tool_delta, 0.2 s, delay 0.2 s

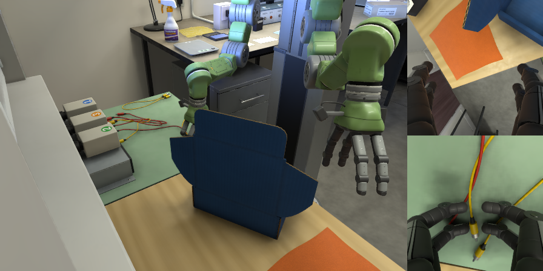R -40 620 906, -5 100 0, 66 4 75, 18, tips 19 -17 131, 18 17 131, -18 17 130, -18 -17 131. L 291 400 451, -4 94 -34, -3 34 94, 126, tips 18 74 147, 18 -74 147, -18 -74 147, -18 74 147. Base. Camera 619, -1 55 83, 100 2 0

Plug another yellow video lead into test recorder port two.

R501498501502503503501t500500500i500500500m500500500r500500500 L500500500
